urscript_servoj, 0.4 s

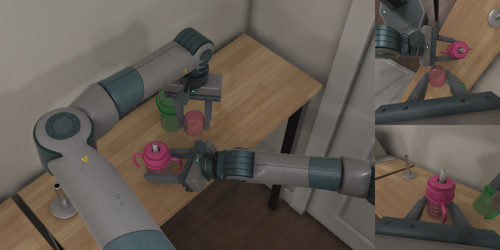R joints 55 1 -81 80 -150 33 27, 637 309 40, 41 77 -48, 89 -47 0, 64. L joints 93 34 -96 88 -87 86 -140, 674 199 160, 1 -1 -100, 25 97 0, 54. Torso joints 707. Base. Camera -73 293 1141, 60 -6 -80, -12 -99 -2
servoj([0.9595, 0.0146, -1.4196, 1.4043, -2.6094, 0.5744, 0.4716]) # right
rq_move(128) # right
servoj([1.6311, 0.5923, -1.6704, 1.5388, -1.5243, 1.4966, -2.4498]) # left
rq_move(147) # left
set_torso([0.707])
set_base([0.000, 0.000, 0.0000])

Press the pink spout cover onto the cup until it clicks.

servoj([0.9616, 0.0145, -1.4210, 1.4018, -2.6039, 0.5748, 0.4710]) # right
rq_move(157) # right
servoj([1.6889, 0.8054, -1.6762, 1.6704, -1.4954, 1.5451, -2.5241]) # left
rq_move(173) # left
set_base([0.000, 0.000, 0.0002])
